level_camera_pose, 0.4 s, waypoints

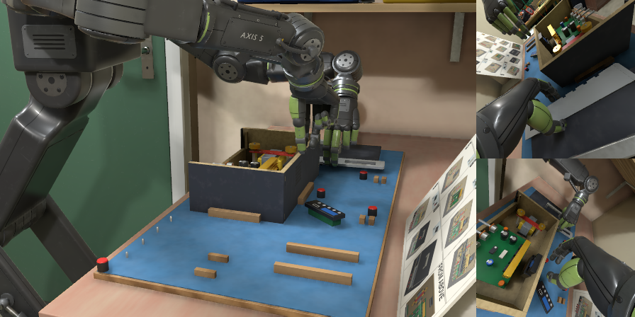R 122 254 934, 0 100 0, 42 0 91, 24, tips 15 28 124, 24 66 126, 7 66 125, -10 40 66, -21 39 60. L 218 352 1172, 0 100 0, 27 0 96, 47, tips 15 -14 124, 24 -75 125, 7 -76 125, -10 -42 58, -22 -41 53. Base. Camera 390, 0 29 96, 100 1 0
R531563484500600500542500591024t500500500i500500500m500500500r500500500l500500500 L554588543500600500527500596047t500500500i500500500m500500500r500500500l500500500 B500500500

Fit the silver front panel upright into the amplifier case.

L553586544499600500527500596039t500494500i500504500m500504500r500502508l501502507
